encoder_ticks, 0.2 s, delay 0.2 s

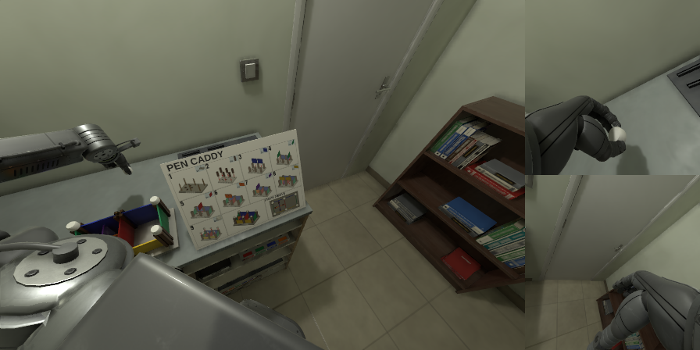R joints -23 134 46 93 111 -69 35, 523 -263 487, 0 0 -100, 100 0 0, 81, tips 13 -11 103, 18 89 104, 3 90 105, -10 90 102, -24 88 86. L joints 57 111 -78 110 53 -59 87, 321 627 156, 0 0 -100, -37 -93 0, 18, tips 12 -22 104, 20 -52 106, 5 -54 104, -9 -36 47, -18 -35 43. Torso joints 852. Base. Head 23 49. Camera 121 34 599, 61 25 -75, 39 -92 0
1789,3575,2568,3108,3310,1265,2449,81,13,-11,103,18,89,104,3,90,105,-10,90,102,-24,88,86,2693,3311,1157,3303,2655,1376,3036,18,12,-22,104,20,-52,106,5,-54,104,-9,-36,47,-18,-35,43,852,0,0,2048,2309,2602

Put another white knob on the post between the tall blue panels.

1786,3576,2568,3104,3310,1267,2447,81,13,-10,103,18,89,104,3,90,105,-11,90,102,-24,88,86,2692,3308,1159,3301,2655,1372,3036,3,14,-40,99,18,-41,102,5,-47,102,-9,-35,47,-18,-34,43,852,-28,2,2106,2309,2602
